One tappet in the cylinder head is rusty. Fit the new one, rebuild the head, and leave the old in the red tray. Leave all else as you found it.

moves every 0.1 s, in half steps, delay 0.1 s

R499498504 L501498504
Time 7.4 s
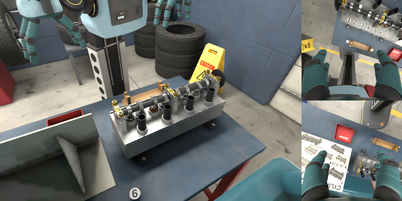C542 R434544357500600500568500573112t519434631i519566631m481566631r481434631e371494401 L516539404500600500432500427112t519566631i519434631m481434631r481566631e546496473

R499494504 L499494504
R499484502e501486498 L499484504e499486497
R501468503e501468498 L499468502e499470497
R501450503e501452498 L501452503e499454497
R501436504e503444499 L501438504e496444499
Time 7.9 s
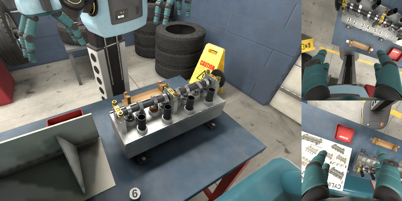C542 R434541357500600500568500573112t519434631i519566631m481566631r481434631e371492401 L516536404500600500432500427112t519566631i519434631m481434631r481566631e545495473

R499432504e503444499 L501434504e496442499
R499436504e501444498 L499436504e496444499
R499442504e501446498 L499442502e499446497
R501446503e501446498 L499446502e501446498
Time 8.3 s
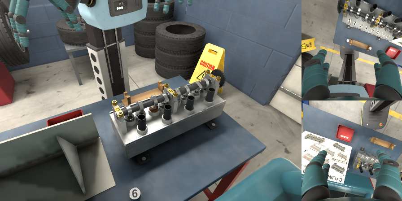C542 R434531357500600500568500573112t519434631i519566631m481566631r481434631e371483401 L516526404500600500432500427112t519566631i519434631m481434631r481566631e545485473

R501444503e501444498 L501446504e501446498
R501444504e501444498 L501444504e500444500
R501442504e501444498 L501442504e500444500
R499444504e501444498 L501444504e499444497
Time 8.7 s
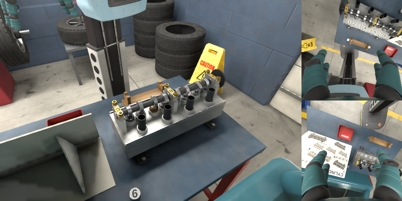C542 R434522357500600500568500573112t519434631i519566631m481566631r481434631e371474401 L516517404500600500432500427112t519566631i519434631m481434631r481566631e545476473

R499448504e501446498 L499448504e501446498
R499460504e499450497 L499460504e503452499
R501474504
L501488503
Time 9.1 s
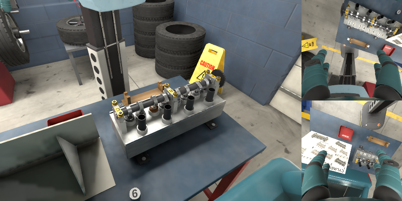C542 R434514357500600500568500573112t519434631i519566631m481566631r481434631e371465401 L516509404500600500432500427112t519566631i519434631m481434631r481566631e545467473

hold
hold
R499498502
hold
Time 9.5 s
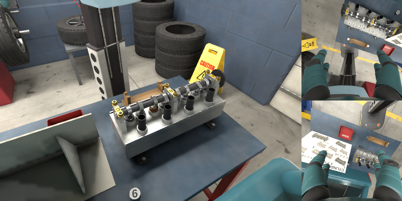C542 R434513357500600500568500573112t519434631i519566631m481566631r481434631e371463401 L516508404500600500432500427112t519566631i519434631m481434631r481566631e546466473

hold
Rt500511500i500490500m500490500r500510500 L516510521500516500500t500489500i500511500m500511500r500489500
Rt500512500i500488500m500488500r500512500 L533522537500532500500t500488500i500512500m500512500r500488500
Rt500511500i500489500m500489500r500511500 L558538559500552500500t500489500i500511500m500511500r500489500
Rt500510499i500490499m500490499r500510499 L574548573500566500500t500489499i500511499m500511499r500489499
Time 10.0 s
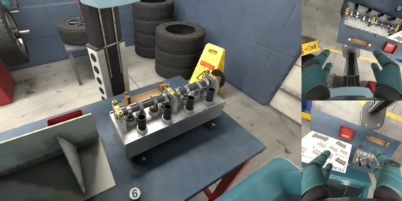C542 R434513357500600500568500573096t519445631i519557632m481557632r481443632e371463401 L519510406500600500425500434096t519556631i519443632m481443632r481557631e548467475

Rt500511500i500489500m500489500r500511500 L587556584500578500500t500489500i500511500m500511500r500489500
Rt500511500i500489500m500489500r500511500 L592560592500584500500t500488500i500511500m500511500r500489500
R499498504t500512500i500489500m500489500r500511500 L595564596500588500500t500488500i500512500m500512500r500488500
Rt500512500i500489500m500489500r500511500 L595566596500590500500t500488500i500511500m500511500r500488500e553554606
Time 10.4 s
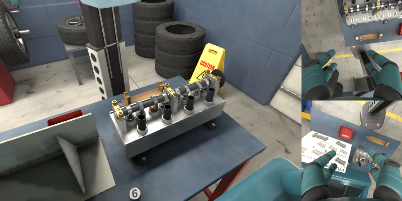C542 R434513357500600500568500573072t519457631i519545631m481545631r481455631e371463401 L533519420500600499404500472071t519542631i519455631m481455631r481545631e560474488

Rt500510500i500489500m500489500r500511500 L597566596503590499500t500494500i500511500m500511500r500488500e542552608
Rt500505500i500496500m500496500r500504500 L597566596503590499500t500495500i500505500m500505500r500495500e531550609
Rt500503500i500495500m500495500r500505500 L597566596503590499500t500497500i500505500m500505500r500495500
Rt500503499i500496499m500496499r500504499 L597564596503590499500t500496499i500505499m500505499r500495499
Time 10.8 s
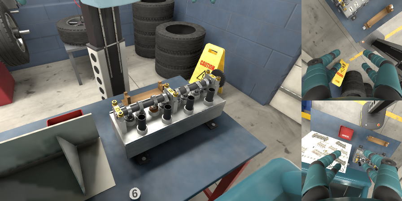C542 R434513357500600500568500573051t519468631i519535631m481535631r481465631e371463401 L549530435500600499403500522051t519533631i519466631m481466631r481534631e568483506

Rt500508498i500487498m500487498r500513498 L594562593503586499500t500490498i500515497m500515497r500485497
Rt500503499i500495499m500495499r500505499 L587560589503580499500t500496499i500506499m500506499r500494499
Rt500498500i500501500m500501500r500499500 L577552576500570500500t500502501i500498501m500498501r500502501
Rt500495501i500504501m500504501r500496501 L563542563500558500500
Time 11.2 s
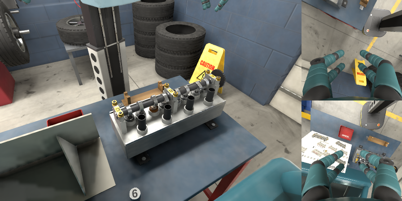C542 R434513357500600500568500573038t519473630i519527630m481527630r481473630e371463401 L564540449500600500424500565035t519526630i519475630m481475630r481524630e570491524

L541526540501538498500i500495501m500495501
Lr500503500
L506504508
hold
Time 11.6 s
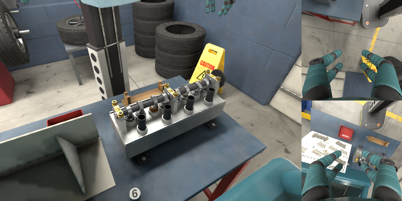C542 R434512357500600500568500573046t519469631i519531631m481531631r481469631e371462400 L571545455500600500440500580045t519531631i519469631m481469631r481530631e568494532

hold
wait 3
R498498506 L497498503
hold
hold
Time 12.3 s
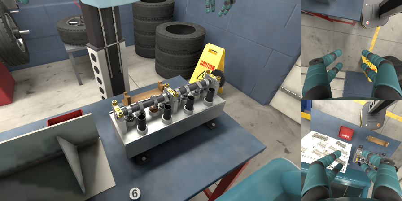C542 R434513357500600500568500573046t519469631i519531631m481531631r481469631e371462401 L571545456500600500440500580045t519531631i519469631m481469631r481531631e568495532

hold
L499498502
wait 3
R500504500501502496500
R503514497505504491500e491526484
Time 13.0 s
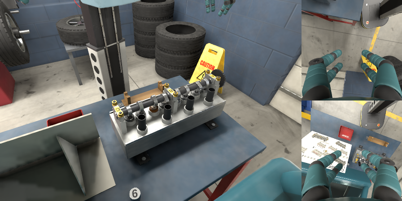C542 R434512358500600500568500573046t519469631i519531631m481531631r481469631e371462401 L570544456500600500440500580045t519531631i519469631m481469631r481531631e568495532

R511526493510506484500e483550471
R522540491514506478500e480574455
R538554490521506471500e485592441
R560566492524504468500e497608427
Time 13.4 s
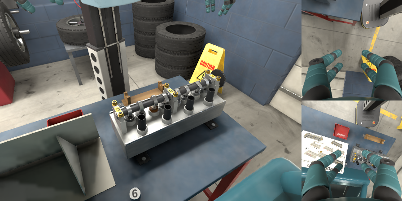C542 R437517357509599506570489571046t519469631i519531631m481531631r481469631e369469397 L570544456500600500440500580045t519531631i519469631m481469631r481531631e568495532

R587574501528502470500e516620412
R615576516528496474500e542626400
R642574531527488478500e572616392
R664564552524480485500e604604393
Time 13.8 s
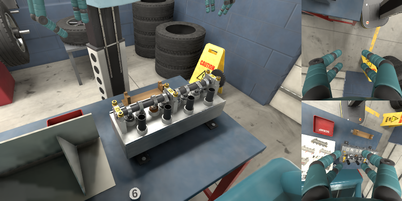C542 R451529357526594522566466567046t519469631i519531631m481531631r481469631e370487384 L570544456500600500440500580045t519531631i519469631m481469631r481531631e568495532

R676554571517474493500e632578397 Le499500497
R678542589508472501500e655550405
R670532601497470508500e670518423 Le499498502
R653524608485468514500e675488439
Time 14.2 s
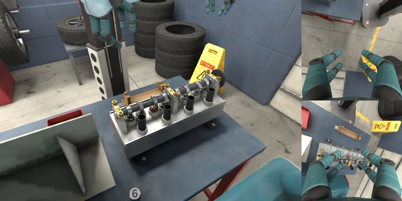C542 R476538366526590534557457570046t519469631i519531631m481531631r481469631e389502367 L570544455500600500439500580045t519531631i519469631m481469631r481531631e568495532

R631520604472470518500e673462462 Le500494500
R609518594464472519500e662444481
R585516577460478517500e647436499
R564514559459482515500e623432512
